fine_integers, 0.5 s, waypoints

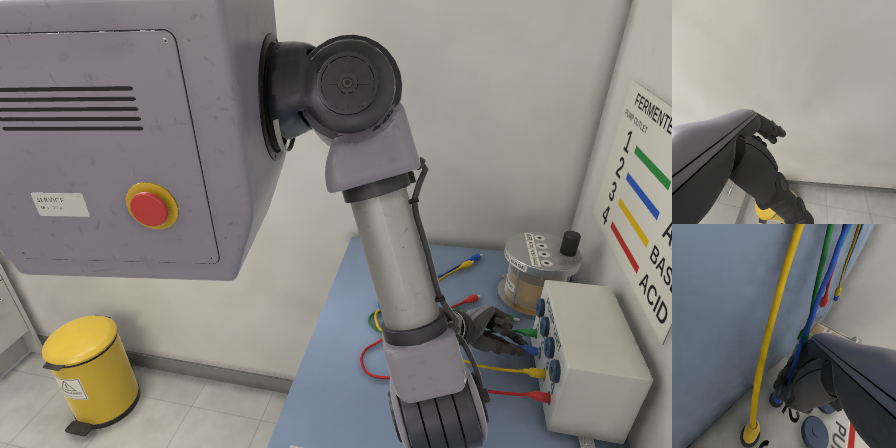R 237 -527 46, -22 -92 -31, 95 -12 -30, 0, tips 15 45 123, 21 51 124, 5 63 126, -11 40 58, -27 39 53. L 571 242 290, 7 -3 -100, -92 -38 -6, 96, tips 15 12 123, 26 -105 124, 5 -106 125, -16 -106 122, -40 -102 103. Base. Camera -419 -249 713, 86 10 -50, 9 -100 -4
23688,-52689,4644,14660,15988,-13689,0,1482,4533,12254,2081,5139,12429,500,6263,12645,-1146,3999,5815,-2737,3857,5300,57054,24243,28955,-25924,17370,-1149,9600,1502,1196,12309,2592,-10541,12444,500,-10618,12530,-1612,-10634,12168,-3972,-10202,10319,0,0,0

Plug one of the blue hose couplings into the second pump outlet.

22617,-54575,4693,14657,15835,-13966,37,1886,7083,10945,1999,3849,11883,500,4341,11802,-1158,4292,5560,-2751,4013,5069,57082,24202,28994,-25934,17375,-1164,9600,1500,1195,12310,2592,-10540,12445,500,-10616,12531,-1612,-10633,12168,-3972,-10201,10319,-5,-31,-6
